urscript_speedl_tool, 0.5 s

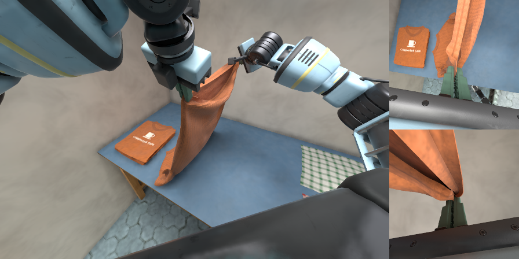R 214 145 671, -4 36 93, -46 -84 30, 2. L -21 138 297, 9 86 50, 82 22 -52, 4. Base. Head -14 40. Camera 1453, 0 64 77, 100 0 0

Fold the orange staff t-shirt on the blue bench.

speedl(in_tool([0.000, 0.000, 0.000, 0.00, 0.00, 0.00]), a=5) # right
rq_move(255) # right
speedl(in_tool([0.000, 0.000, 0.000, 0.00, 0.00, 0.00]), a=5) # left
rq_move(239) # left
set_base([0.004, 0.003, 0.000])
set_head([0.00, 0.00])
